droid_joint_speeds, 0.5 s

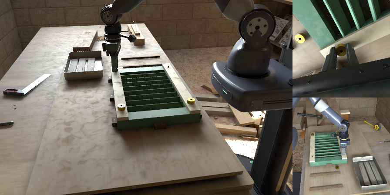R joints 23 55 72 0 53 166, 546 -210 95, 0 1 -100, 17 98 1, 23. Torso joints 519. Base. Camera 564 835 520, -13 -87 -48, -99 15 0

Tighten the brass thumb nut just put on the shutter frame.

[0.00, 0.00, 0.00, 0.00, 0.00, 0.05, 0.65, 0.000, 0.000, 0.000, 0.000]
